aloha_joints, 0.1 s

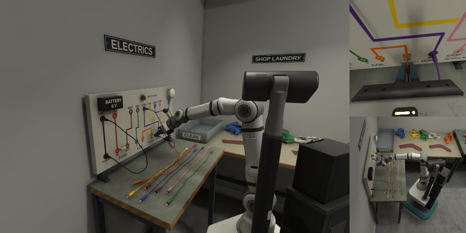R joints -25 7 103 27 22 -34, 599 298 129, 62 48 -62, 62 -79 0, 10. Torso joints 231. Base. Camera -420 597 492, 90 -37 -23, -38 -93 0
[-0.443, 0.115, 1.794, 0.477, 0.386, -0.586, 0.10, 0.231, 0.000, 0.000, 0.000]

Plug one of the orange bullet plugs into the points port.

[-0.448, 0.140, 1.762, 0.462, 0.389, -0.568, 0.00, 0.231, 0.000, 0.000, 0.000]
